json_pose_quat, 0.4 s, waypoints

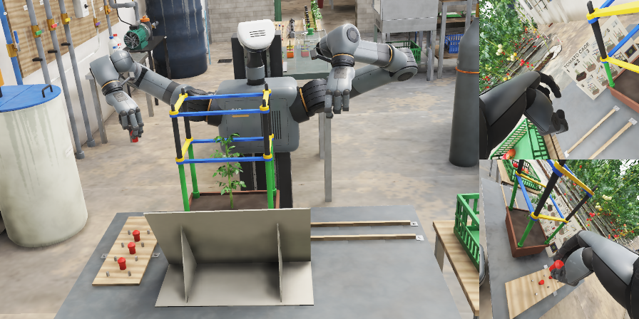R 351 -369 344, 2 4 -100, 74 67 4, 15, tips 16 31 123, 25 62 125, 6 63 124, -13 42 57. L 439 247 401, 0 1 -100, -98 18 0, 14, tips 17 -25 107, 26 -68 109, 6 -43 75, -13 -40 67. Base. Camera 1858 152 910, -91 -12 -40, -9 99 -8
{"right": {"position": [0.351, -0.369, 0.344], "rotation": [0.002, 0.406, 0.914, 0.022], "gripper": 0.015, "thumb": [0.016, 0.031, 0.123], "index": [0.025, 0.062, 0.125], "middle": [0.006, 0.063, 0.124], "ring": [-0.013, 0.042, 0.057]}, "left": {"position": [0.439, 0.247, 0.401], "rotation": [0.003, -0.640, 0.768, 0.002], "gripper": 0.014, "thumb": [0.017, -0.025, 0.107], "index": [0.026, -0.068, 0.109], "middle": [0.006, -0.043, 0.075], "ring": [-0.013, -0.040, 0.067]}, "base": [0.000, 0.000, 0.000]}

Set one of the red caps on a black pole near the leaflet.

{"right": {"position": [0.366, -0.332, 0.460], "rotation": [-0.004, 0.474, 0.880, 0.019], "gripper": 0.000, "thumb": [0.020, 0.056, 0.114], "index": [0.024, 0.048, 0.120], "middle": [0.006, 0.050, 0.119], "ring": [-0.013, 0.041, 0.058]}, "left": {"position": [0.439, 0.248, 0.400], "middle": [0.006, -0.043, 0.074]}}
